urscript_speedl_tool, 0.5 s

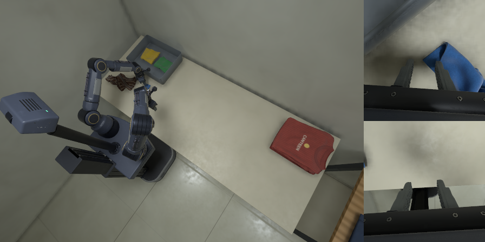R -350 1079 461, 0 100 0, 83 0 -56, 44. L -511 1311 813, 0 100 -1, 25 -1 -97, 38. Base. Camera 1341, -12 94 31, 99 13 0

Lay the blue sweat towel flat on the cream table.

speedl(in_tool([0.000, 0.000, 0.000, 0.00, 0.00, 0.00]), a=5) # right
rq_move(153) # right
speedl(in_tool([0.000, 0.005, 0.021, 0.00, 0.00, 0.00]), a=5) # left
rq_move(167) # left
set_base([0.000, 0.000, 0.000])
